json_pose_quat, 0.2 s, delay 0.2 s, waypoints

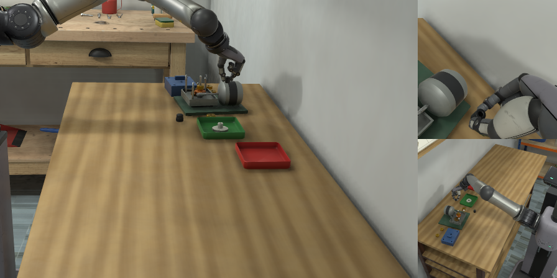R 65 -715 115, 28 8 -96, 30 -95 0, 3, tips 13 28 105, 14 49 105, 5 38 52, -9 37 47. Base. Camera -1640 -605 549, 94 -4 -34, -2 -100 4
{"arm": {"position": [0.065, -0.715, 0.115], "rotation": [0.020, -0.977, -0.153, -0.144], "gripper": 0.003, "thumb": [0.013, 0.028, 0.105], "index": [0.014, 0.049, 0.105], "middle": [0.005, 0.038, 0.052], "ring": [-0.009, 0.037, 0.047]}, "base": [0.000, 0.000, 0.000]}

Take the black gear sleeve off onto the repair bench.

{"arm": {"position": [0.045, -0.725, 0.055], "rotation": [0.015, -0.980, -0.133, -0.145], "gripper": 0.000, "thumb": [0.014, 0.036, 0.102], "index": [0.015, 0.040, 0.103], "middle": [0.005, 0.037, 0.053], "ring": [-0.009, 0.036, 0.047]}, "base": [0.000, -0.001, 0.000]}
